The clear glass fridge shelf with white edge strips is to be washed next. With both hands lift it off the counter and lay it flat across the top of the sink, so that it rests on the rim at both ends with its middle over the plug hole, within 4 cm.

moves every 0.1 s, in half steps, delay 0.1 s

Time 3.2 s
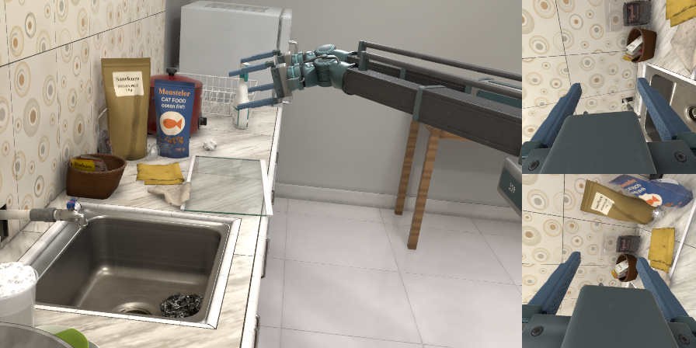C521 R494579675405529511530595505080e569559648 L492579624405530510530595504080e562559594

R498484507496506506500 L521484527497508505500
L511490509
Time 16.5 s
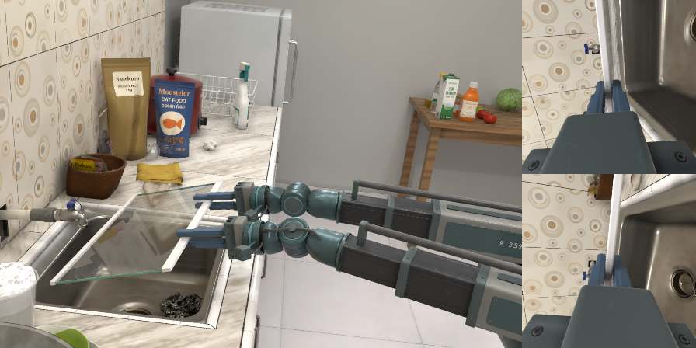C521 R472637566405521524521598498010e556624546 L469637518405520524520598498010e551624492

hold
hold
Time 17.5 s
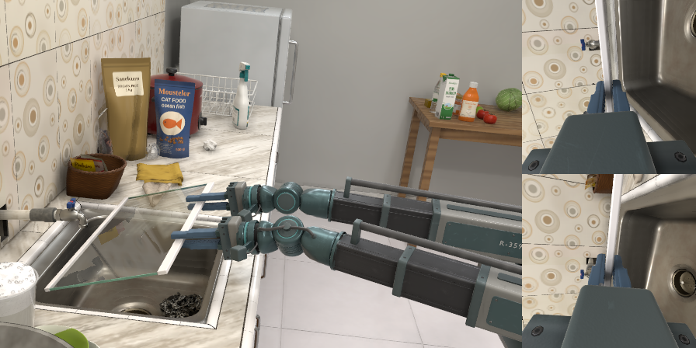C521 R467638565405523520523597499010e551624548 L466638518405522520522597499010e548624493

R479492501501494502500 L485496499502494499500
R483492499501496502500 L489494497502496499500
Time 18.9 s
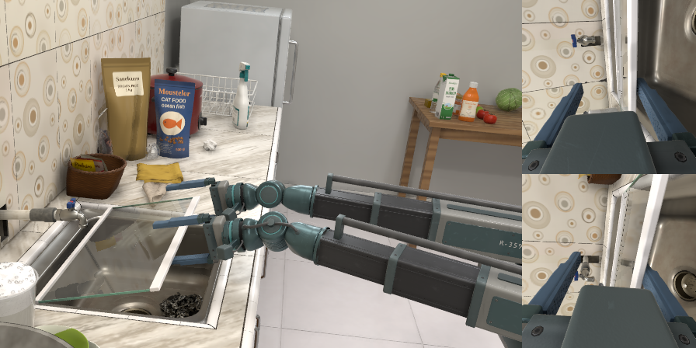C521 R458641566405527516527596500080e542624551 L459641518405527516527596500080e541624496

R506514498501500491500 L504512499501500491500
R508530498501500483500 L506530498501500483500
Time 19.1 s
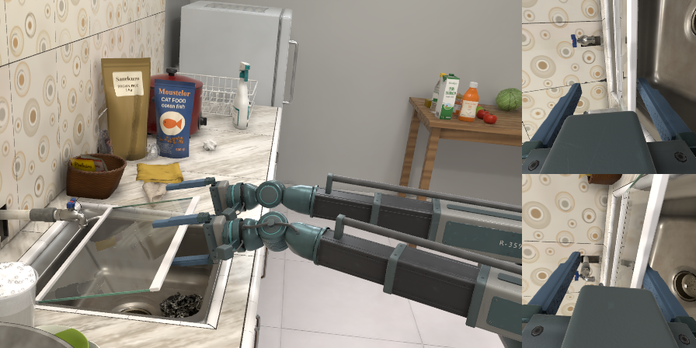C521 R458641566405527516527596500080e542624551 L459641518405527516528596500080e541624496

R506548498500500475500 L506548498500498475500
R504560499500500468500 L504558499500500468500
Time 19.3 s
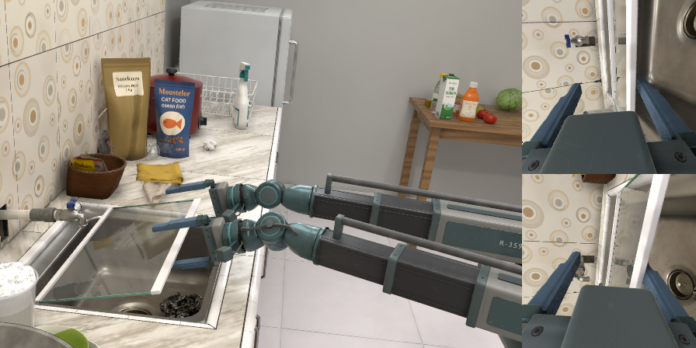C521 R459644566407532516532595500080e541624551 L460644518407532516533594501080e540624496

R502562499501500466500 L502560499500500466500
R502556499502500468500 L501554497500500468500
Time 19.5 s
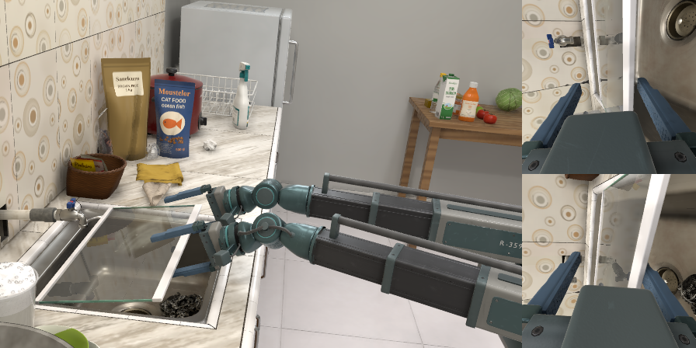C521 R459650566411542516542591500080e539624551 L460650518411542515543590501080e538624497

R502544499499500473500 L502542499502500474500
R501532497499500479500 L502532499502500480500
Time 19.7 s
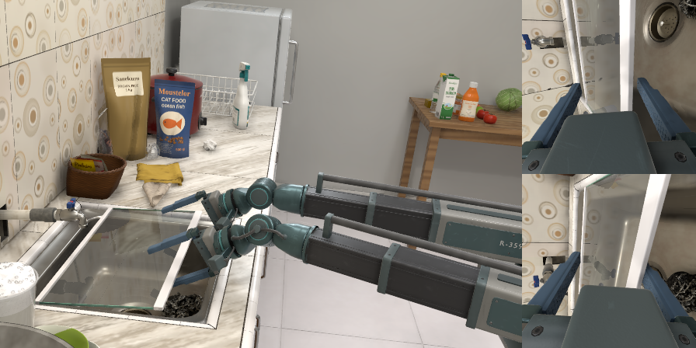C521 R459656566416552516553585501080e536624551 L460657518416552515553585501080e535624497

R501522497501500483500 L502522499499500485500
R501516497500500487500 L499514498501500489500
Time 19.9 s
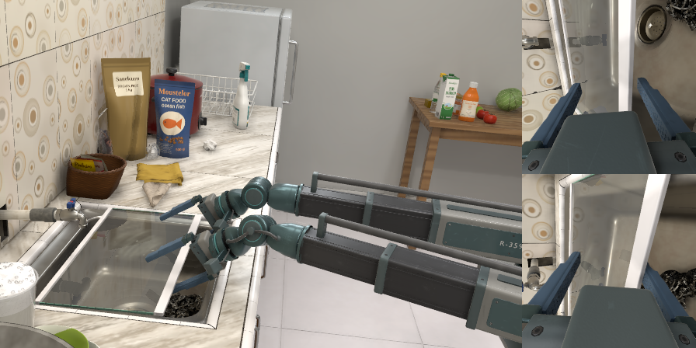C521 R459660566420558516559581501080e533624551 L460660518420558516559581502080e532624497

R502508499 L501506497500500494500
hold
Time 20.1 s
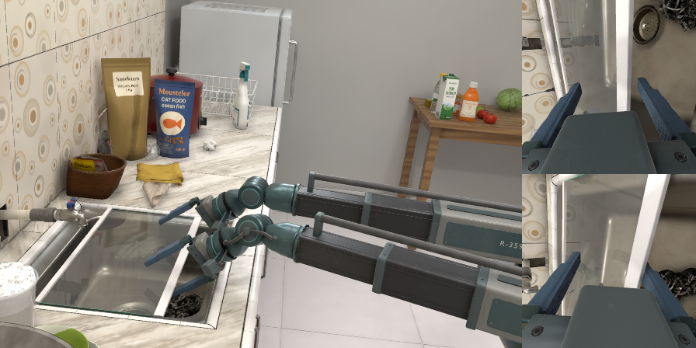C521 R458662566423561516562578501080e531623551 L460662518423561516562578501080e531623497

hold
hold
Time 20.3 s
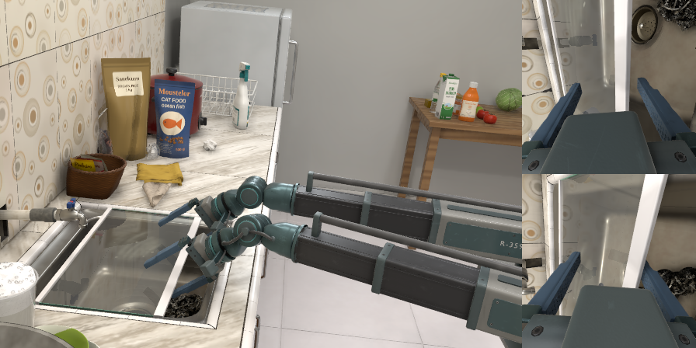C521 R459663566423562516563578501080e531623551 L460663518423562516563577501080e530623497

R501496497
hold
R503496497
R503496497 L501496497
hold
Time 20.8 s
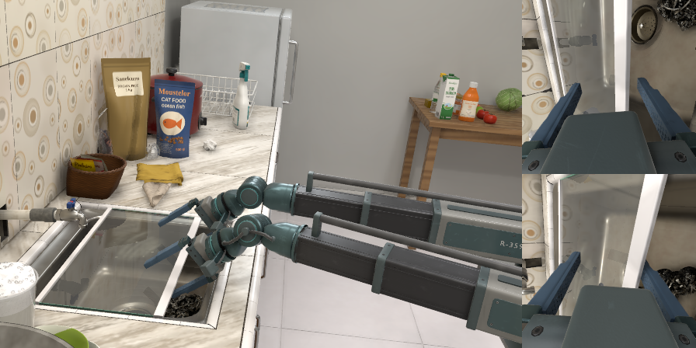C521 R459663566423562516563577501080e531624551 L460663518423562516563577501080e530624497

hold
hold
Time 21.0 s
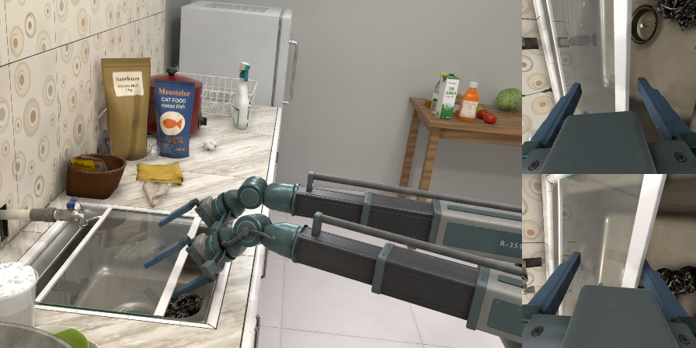C521 R459663565423562516563577501080e531624551 L460663518423562516563577501080e530624497

R512488498501502504500 L510488499500502506500
R527478498501504510500 L518478498501504510500
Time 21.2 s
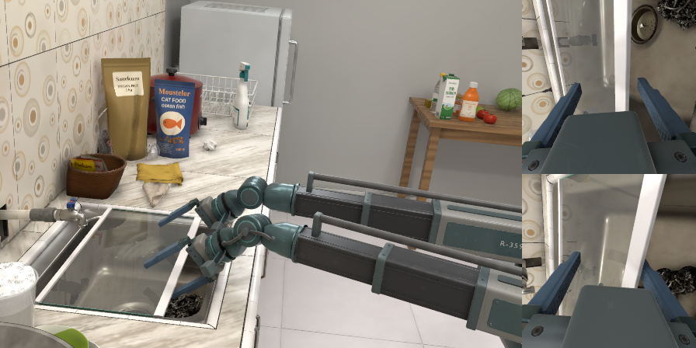C521 R459663565423562516563578501080e531624551 L460663518423562516563578501080e530624497

R540470501501508515500 L527470504501510515500
R547466508501512516500 L528468508501512516500
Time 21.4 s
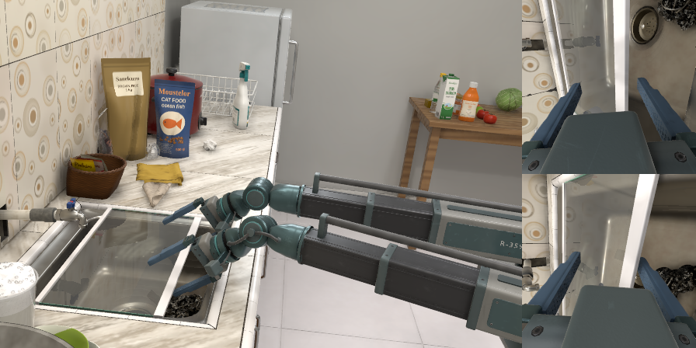C521 R462661565421559518560580500080e534624550 L462661518421559517560580500080e533624496

R546460504501510521500 L529460505501510521500
R541454497501506523500 L528452497501506523500
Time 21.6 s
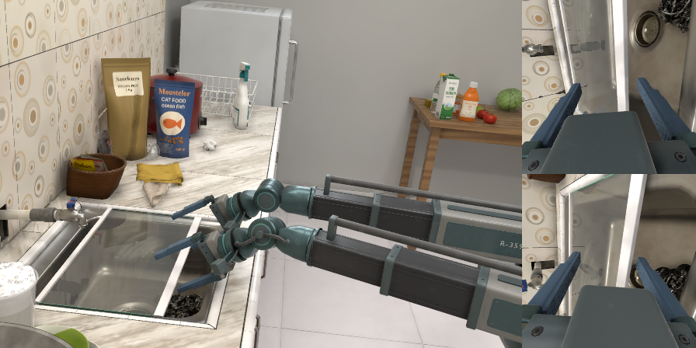C521 R468656566417552522553585497080e544624548 L465656519417552522553585497080e540624494

R537448490502504525500 L531448492502504527500
R537442486503502528500 L535444486502502527500
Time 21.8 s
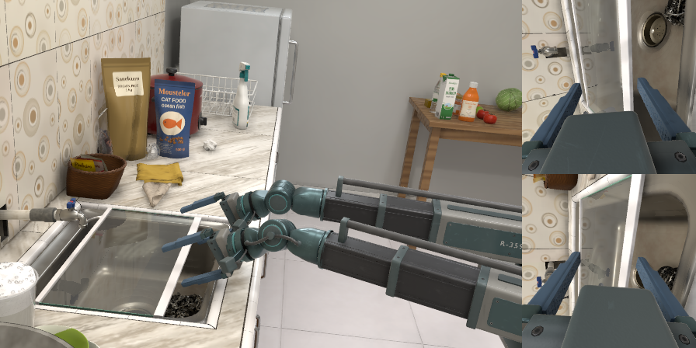C521 R471653566415547523547588497080e547624547 L468653519414546523547588497080e542624493

R549436482504500530500 L549438482502500531500
R563434479504500530500 L563432479502500531500
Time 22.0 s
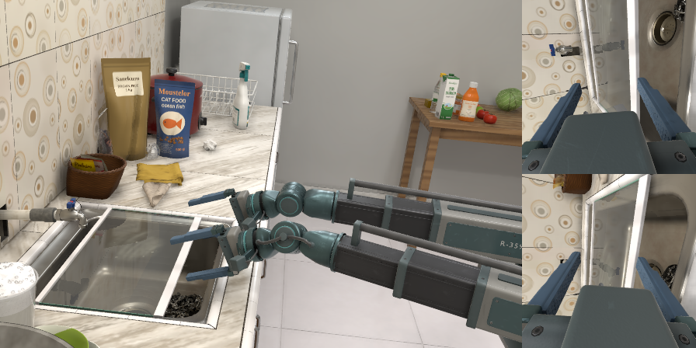C521 R475647564410537524538593497080e553624545 L471647517410538524538592497080e548624491

R568434478502500531500 L571432479502500531500
R567436478503500528500 L569436479503500528500
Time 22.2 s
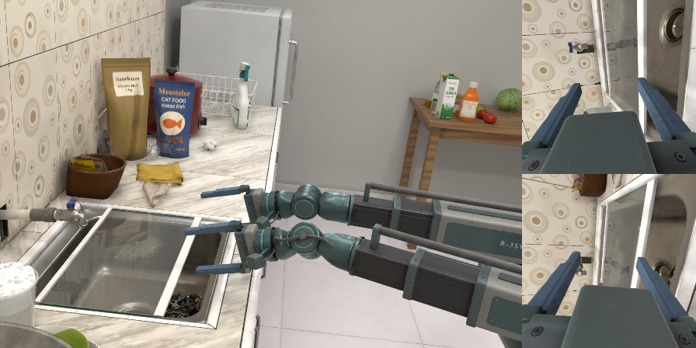C521 R482641562407527524528596498080e562624543 L478641515407527524527596498080e557624489

R554450484503500522500 L552450485503500522500
R537466490501500515500 L535466491501500515500
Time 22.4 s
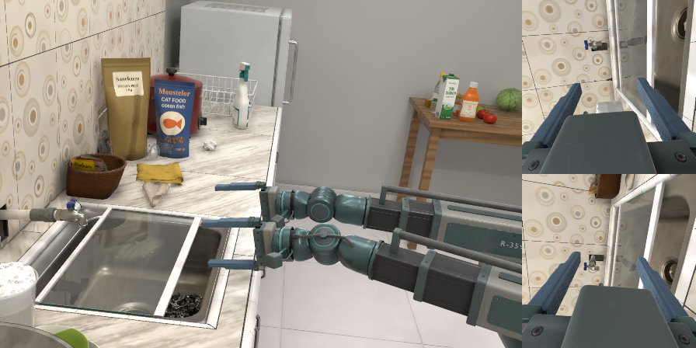C521 R488635560405518524518598499080e570624541 L485635513405518524518598499080e565624486

R517482494 L518482496501500508500
R506492498501500502500 L508490498
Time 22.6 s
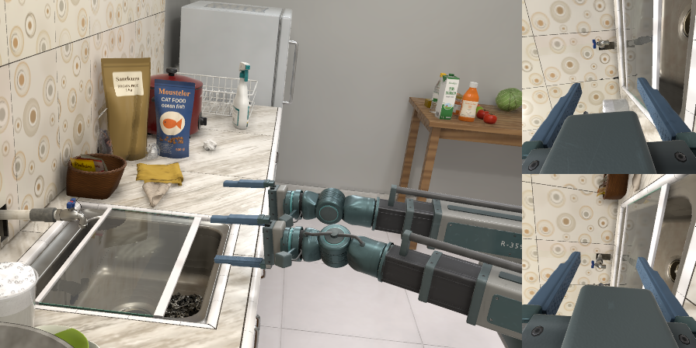C521 R491632560404514524514599499080e575624540 L488633513404514524514599499080e569624485

hold
hold
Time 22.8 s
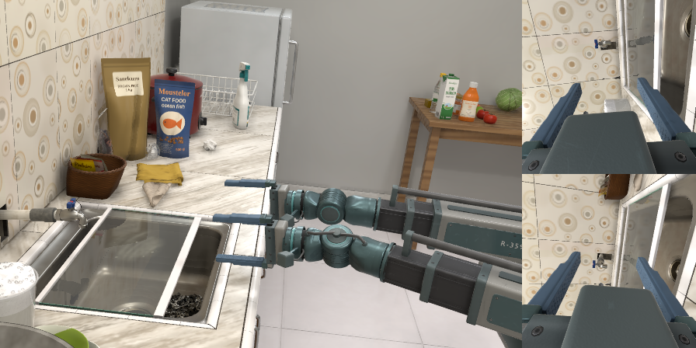C521 R492632560404513524514599499080e576624540 L489632513404513524513599499080e570624485

R502496499
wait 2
R503496501
hold
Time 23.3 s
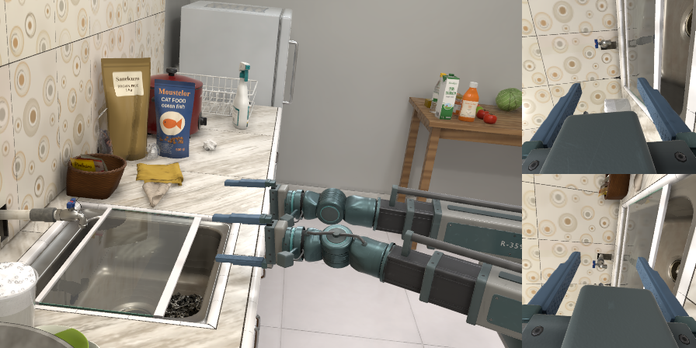C521 R491632560404513524514599499080e576624540 L488632512404513524513599499080e570624485

hold
hold
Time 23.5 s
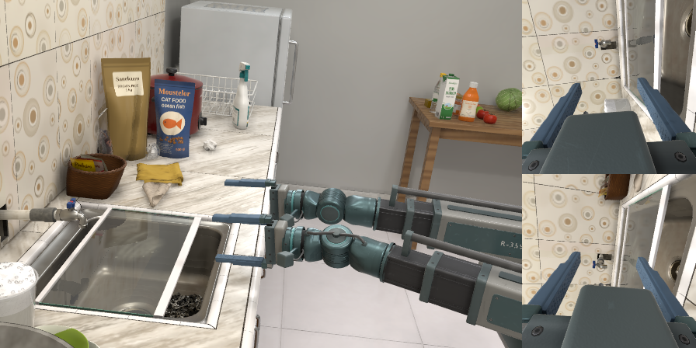C521 R492632560404513524514599499080e576624540 L488632512404513524513599499080e570624485

hold
hold
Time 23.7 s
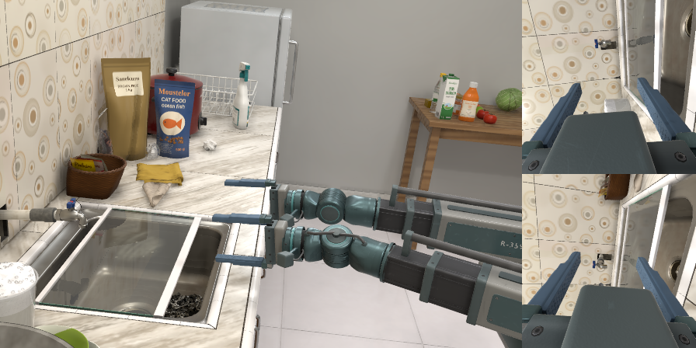C521 R492632560404513524514599499080e576624540 L488632512404513524513599499080e570624485

hold
hold
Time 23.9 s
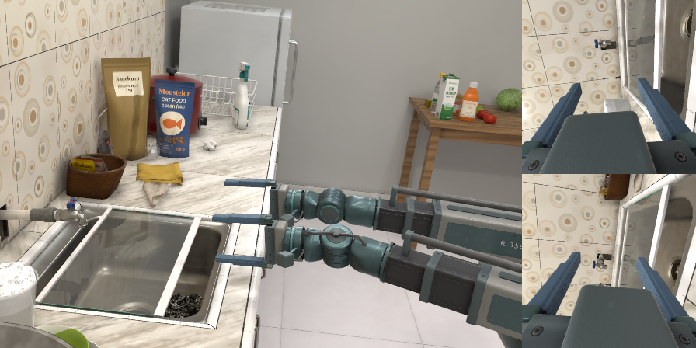C521 R492632560404513524514599499080e576624540 L488632512404513524513599499080e570624485

hold
hold
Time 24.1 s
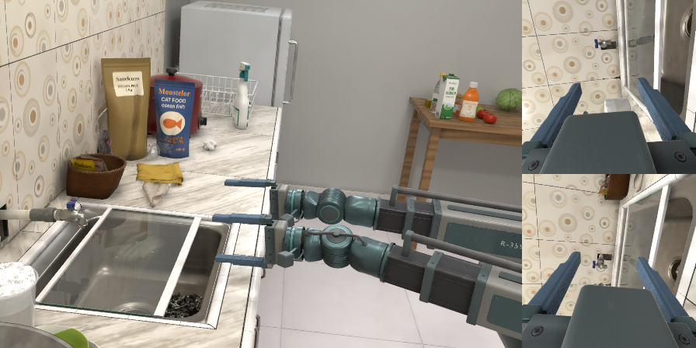C521 R492632560404513524514599499080e576624540 L488632512404513524513599499080e570624485

done
